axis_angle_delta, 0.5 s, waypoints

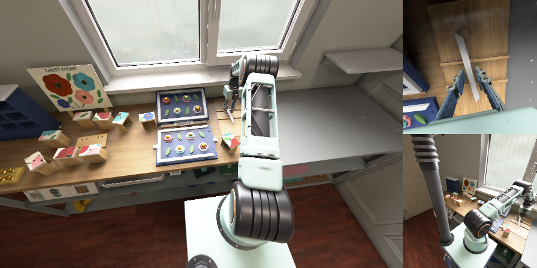R 661 -150 43, 0 0 -100, 12 -99 0, 31. Base. Head -8 54. Camera -7 125 740, 58 -8 -81, -14 -99 0

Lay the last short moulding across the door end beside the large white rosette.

position: 0.0 0.0 0.0; rotation: -0.12 -0.97 -0.20 0.1; gripper: 1.0
base: 0.0 0.0 0.0
